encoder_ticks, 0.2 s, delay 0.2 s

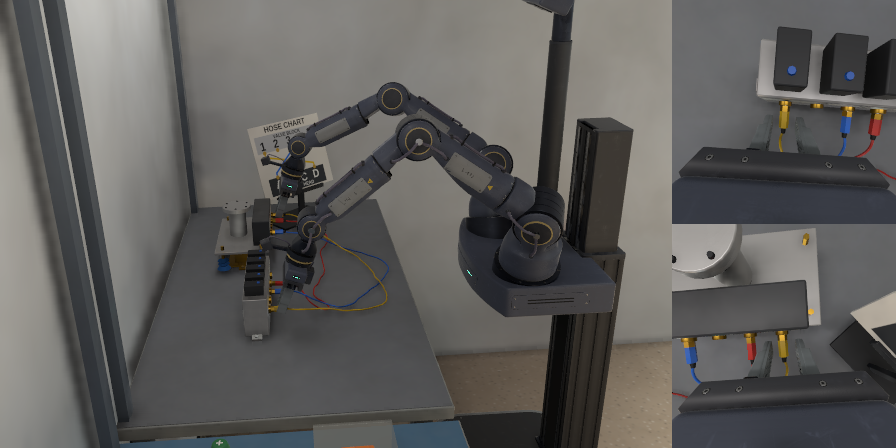R joints 11 53 -6 59 -11 45 -13, 680 -363 959, 34 1 -94, 3 -100 0, 32. L joints -20 61 -29 73 5 30 3, 664 159 915, 36 1 -93, 2 -100 0, 32. Torso joints 582. Base. Camera 590 1620 1715, -4 -93 -38, -100 5 -3
2178,2648,1976,2717,1921,2554,1901,32,1820,2742,1723,2881,2103,2386,2081,32,582,0,0,2048

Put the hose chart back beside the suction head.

2170,2592,1967,2782,1918,2531,1915,32,1794,2694,1711,2925,2096,2394,2085,32,582,0,0,2048
